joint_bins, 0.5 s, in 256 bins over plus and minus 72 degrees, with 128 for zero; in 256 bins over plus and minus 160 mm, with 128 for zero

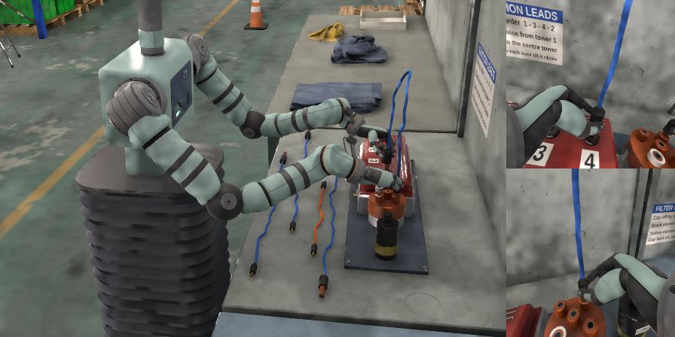R joints 43 12 -26 77 13 -58 110, 661 -52 972, 49 60 -64, 82 -57 9, 3, tips 14 28 104, 15 50 105, 5 38 53. L joints 35 12 -7 84 39 -58 75, 641 116 981, 35 -73 -58, -91 -42 -1, 8, tips 13 -25 105, 13 -53 105, 5 -37 53. Torso joints 311. Base. Camera 575 -1479 1729, -18 88 -45, 98 18 -4

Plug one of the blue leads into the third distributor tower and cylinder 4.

128 127 127 124 126 131 128 0 130 141 119 130 115 119 128 128 129 127 127 127 122 126 136 123 0 130 113 118 132 142 118 128 128 127 128 128 128 128
